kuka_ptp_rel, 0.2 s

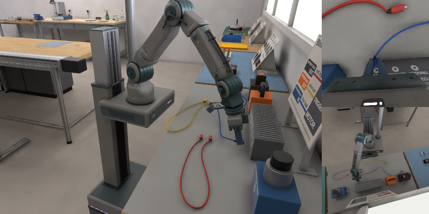R joints 19 36 -3 101 19 30 -44, 606 -183 58, 28 3 -96, -13 99 -1, 13. Torso joints 505. Base. Camera 660 -1007 566, -39 81 -43, 90 43 0

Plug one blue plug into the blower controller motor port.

PTP_REL {A1 -0.94, A2 1.12, A3 -0.56, A4 -2.13, A5 -0.51, A6 1.53, A7 1.29}
GRIP(0.0)
